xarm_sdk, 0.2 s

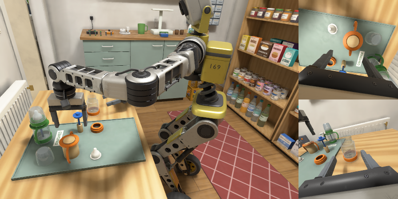R 440 188 787, 69 71 -18, 72 -70 0, 75. L 409 489 848, 0 0 -100, 88 47 0, 92. Base. Camera -34 924 1279, 26 -83 -49, -94 -33 6
right.set_servo_cartesian([440.2, 188.4, 787.0, -179.9, -79.8, 45.7])
right.set_gripper_position(580)
left.set_servo_cartesian([409.1, 489.4, 848.2, -179.9, 0.2, 118.4])
left.set_gripper_position(707)
base.move(0.0, 0.0, 0.0)

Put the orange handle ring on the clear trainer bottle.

right.set_servo_cartesian([440.2, 188.4, 787.0, -179.8, -79.8, 45.6])
left.set_servo_cartesian([398.1, 521.1, 843.1, -179.9, 0.2, 121.4])
